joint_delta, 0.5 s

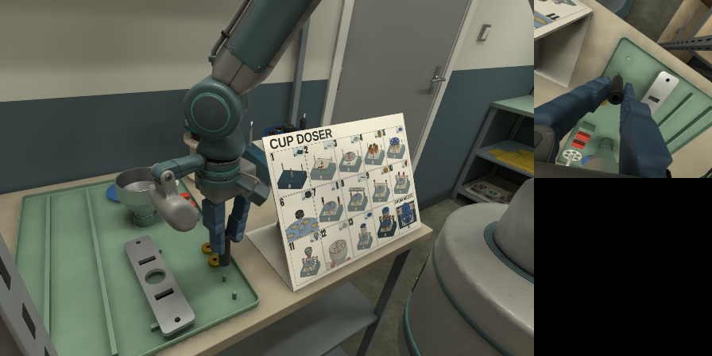R joints -49 38 111 0 32 37, 362 386 110, 0 -1 -100, -22 97 -1, 21. Torso joints 255. Base. Camera -3 557 483, 70 -50 -50, -54 -84 8

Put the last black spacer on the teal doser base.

R511404483499611222479 B500500500
